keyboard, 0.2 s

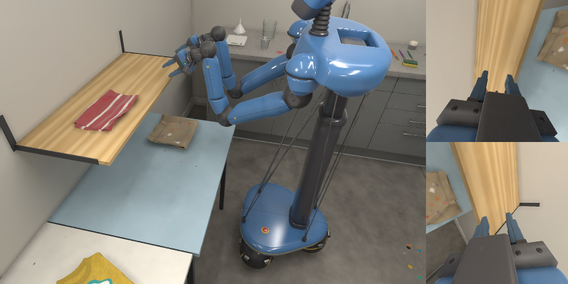R -150 615 1475, -84 53 13, -52 -85 11, 40. L -190 614 1296, -81 53 23, 52 85 -12, 40. Base. Camera 1851, 2 62 78, 100 -2 0

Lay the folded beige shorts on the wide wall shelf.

B 1 -12 0.0
